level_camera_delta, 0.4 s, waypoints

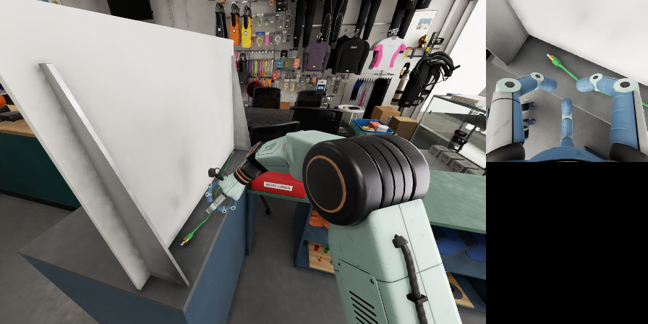R -111 460 443, -67 72 -16, 18 37 91, 33, tips 0 -25 132, 21 12 132, -21 12 132. Base. Head -17 32. Camera 562, 0 53 85, 100 0 0

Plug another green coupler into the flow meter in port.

R491510495527450502503t500499500i502501501m498501501 B500500500
